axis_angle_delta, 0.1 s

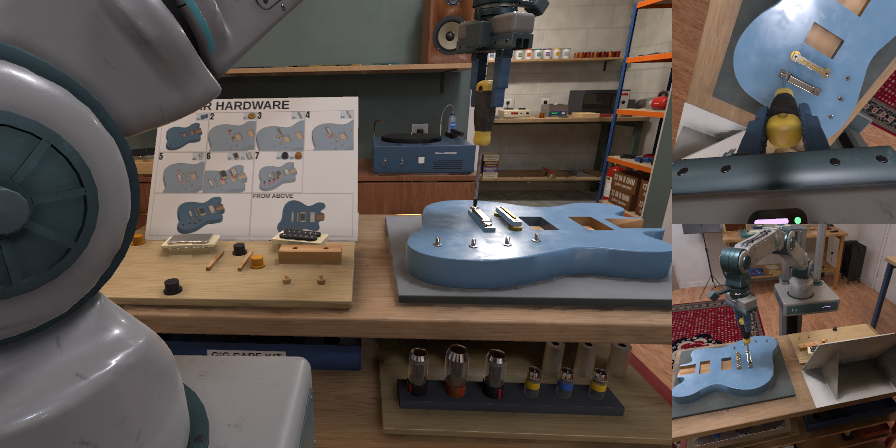R 610 -355 1119, 0 0 -100, -84 -54 0, 31. Camera -96 -152 1134, 95 7 -31, 7 -100 -2

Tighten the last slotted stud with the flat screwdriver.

position: -0.2 0.0 -0.1; rotation: 0.00 0.00 -1.00 28.0; gripper: 2.2
